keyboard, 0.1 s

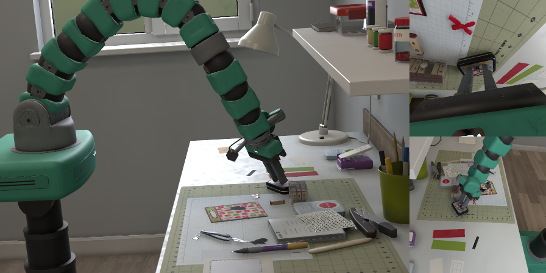R 163 535 1749, 38 90 22, -50 0 87, 22. Camera 572, -2 23 97, 100 7 0

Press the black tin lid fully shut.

> f1
